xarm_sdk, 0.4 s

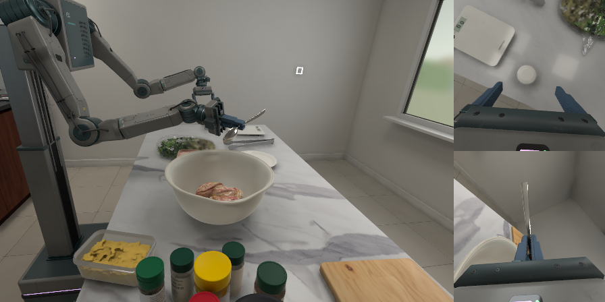R 755 -492 245, 77 -64 -6, -18 -30 94, 6. L 707 284 139, 15 -36 -92, -95 -32 -2, 110. Camera 574 -1234 462, 17 91 -38, 98 -17 5
right.set_servo_cartesian([754.6, -491.7, 245.0, 93.6, -20.3, 48.9])
right.set_gripper_position(49)
left.set_servo_cartesian([707.5, 283.8, 139.1, -178.5, -23.1, -71.8])
left.set_gripper_position(850)

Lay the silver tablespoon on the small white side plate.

right.set_servo_cartesian([786.0, -432.4, 233.2, 114.0, -17.6, 47.1])
right.set_gripper_position(0)
left.set_servo_cartesian([707.4, 284.0, 139.1, -178.4, -23.2, -71.8])
